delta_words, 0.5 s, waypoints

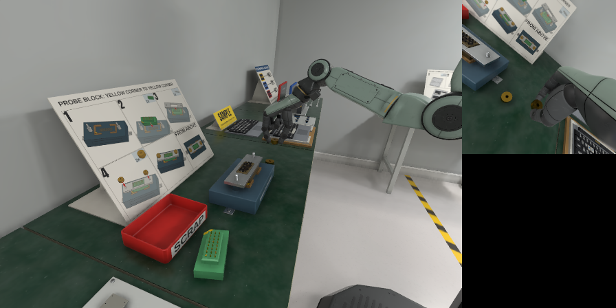R 164 280 780, 0 100 -1, -95 0 31, 12, tips 19 33 149, 21 74 150, 9 54 76, -13 51 67. Camera 353, 1 40 91, 100 -3 0

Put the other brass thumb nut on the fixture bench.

R right 21 down 50 away 43 tipaway 1 cw 4 close 12t501514497i502486496m500500500r500500500
